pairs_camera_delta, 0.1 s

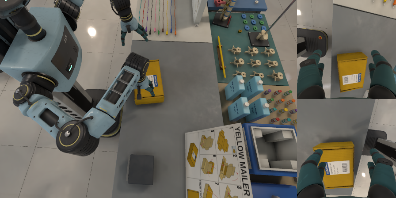R -43 -37 745, -2 39 92, -100 5 -4, 111, tips 18 -65 132, 19 63 132, -19 63 132, -19 -63 132. L -77 -329 843, 18 38 91, 98 -13 -14, 112, tips 19 66 131, 19 -67 131, -19 -66 131, -19 66 131. Base. Camera 825, -1 -40 -92

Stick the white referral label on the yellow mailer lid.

R: position x=-7 y=+65 z=-49 rotation rx=+0.1 ry=+7.7 rz=-3.3 grip=+1 thumb thumb_x=+0 thumb_y=-2 thumb_z=+0 index index_x=+0 index_y=+3 index_z=-1 middle middle_x=+0 middle_y=+3 middle_z=-1 ring ring_x=+0 ring_y=-3 ring_z=-1 | L: position x=+0 y=+0 z=+0 rotation rx=+0.1 ry=+0.0 rz=+0.0 index index_x=+0 index_y=+0 index_z=+0 middle middle_x=+0 middle_y=+0 middle_z=+0 ring ring_x=+0 ring_y=+0 ring_z=+0
